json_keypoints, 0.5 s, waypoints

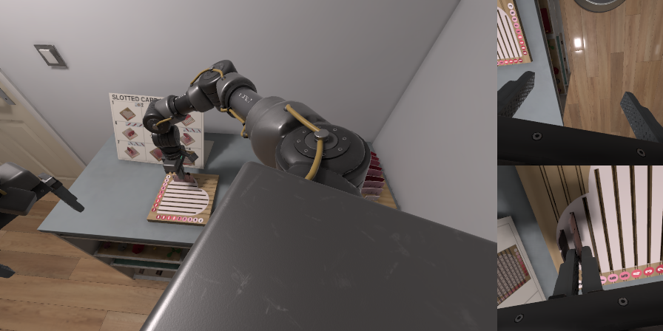R 549 -436 68, 0 0 -100, -33 94 0, 6. L 454 -56 394, 0 0 -100, 0 100 0, 110. Base. Head -66 49. Camera 83 -71 731, 27 -60 -75, -91 -41 0
{"right": {"points": [548.7, -436.6, 187.7, 552.9, -448.3, 67.6, 544.3, -423.8, 67.7]}, "left": {"points": [454.1, -56.1, 513.7, 453.9, 9.0, 393.7, 454.0, -121.0, 393.6]}, "base": [0.0, 0.0, 0.000], "head": [-1.144, 0.855]}

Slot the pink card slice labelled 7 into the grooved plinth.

{"right": {"points": [496.5, -458.8, 262.9, 500.8, -471.7, 142.8, 491.6, -445.3, 142.9]}, "left": {"points": [453.9, -56.1, 513.7, 453.8, 9.0, 393.8, 453.8, -121.0, 393.7]}, "base": [0.1, 0.0, 0.000]}
